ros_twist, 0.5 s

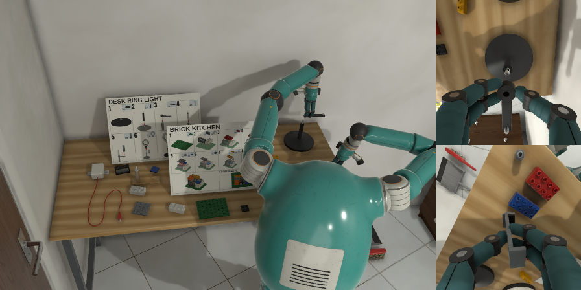R 379 -81 109, 9 18 -98, -86 51 2, 0, tips 0 -7 145, 12 8 146, -12 8 146. L 644 72 182, -2 -3 -100, 97 24 -3, 16, tips 0 17 145, 12 -16 146, -12 -17 147. Base. Camera -1043 156 1416, 73 15 -67, 22 -97 3

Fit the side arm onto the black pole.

right_twist: {linear: {x: 0.000, y: 0.000, z: 0.000}, angular: {x: 0.00, y: 0.00, z: 0.00}}
right_gripper: {position: 0.000}
right_thumb: {thumb_x: 0.000, thumb_y: 0.000, thumb_z: 0.000}
right_index: {index_x: 0.000, index_y: 0.000, index_z: 0.000}
right_middle: {middle_x: 0.000, middle_y: 0.000, middle_z: 0.000}
left_twist: {linear: {x: -0.009, y: 0.024, z: -0.006}, angular: {x: -0.08, y: -0.03, z: 0.02}}
left_gripper: {position: 0.001}
left_thumb: {thumb_x: 0.000, thumb_y: 0.000, thumb_z: 0.000}
left_index: {index_x: 0.000, index_y: 0.000, index_z: 0.000}
left_middle: {middle_x: 0.000, middle_y: 0.000, middle_z: 0.000}
cmd_vel: {linear: {x: 0.000, y: 0.000}, angular: {z: 0.000}}
